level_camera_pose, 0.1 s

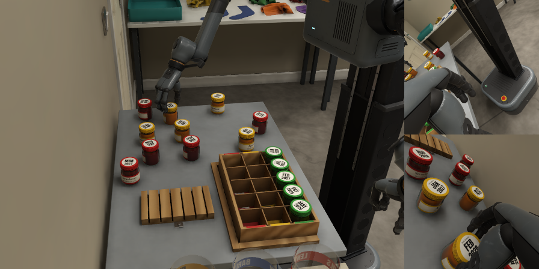R -120 716 1350, 0 100 0, -61 0 -79, 54, tips 17 11 124, 27 82 125, 6 81 125, -13 40 67. L 443 665 698, 0 100 0, 13 0 -99, 60, tips 16 -8 124, 27 -85 125, 6 -85 125, -13 -40 67. Camera 793, 0 53 85, 100 0 0
R470679588500600500439500421054t500500500i500500500m500500500r500500500 L611666425500600500513500401060t500500500i500500500m500500500r500500500

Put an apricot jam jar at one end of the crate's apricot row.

R470679588500600500439500421034t500505500i499492500m500493500 L611666424500600500513500401060
